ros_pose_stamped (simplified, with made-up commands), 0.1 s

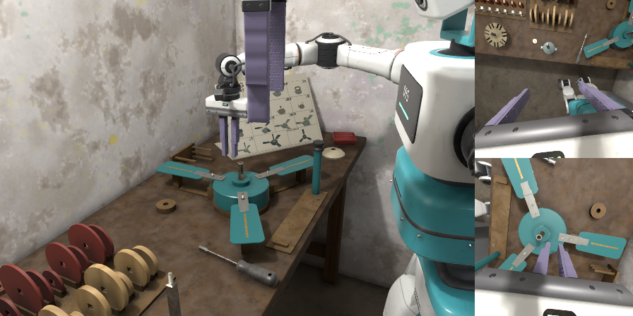R 562 -302 162, 1 3 -100, 98 -20 0, 20. L 362 251 493, 0 0 -100, 0 -100 0, 128. Base. Camera 289 736 626, 21 -89 -41, -97 -22 -3
right_pose: {position: {x: 0.5616, y: -0.3024, z: 0.1616}, orientation: {x: -0.773, y: -0.634, z: -0.015, w: 0.010}}
right_gripper: {position: 0.0196}
left_pose: {position: {x: 0.3624, y: 0.2515, z: 0.4929}, orientation: {x: 1.000, y: 0.000, z: 0.000, w: 0.000}}
left_gripper: {position: 0.1280}
base: {forward: 0.0000, left: 0.0000, turn_left: 0.000}

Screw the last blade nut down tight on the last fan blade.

right_pose: {position: {x: 0.5306, y: -0.3032, z: 0.1843}, orientation: {x: -0.631, y: -0.775, z: -0.018, w: 0.023}}
left_pose: {position: {x: 0.3625, y: 0.2516, z: 0.4929}, orientation: {x: 1.000, y: 0.000, z: 0.000, w: 0.000}}
base: {forward: -0.0001, left: 0.0000, turn_left: 0.000}
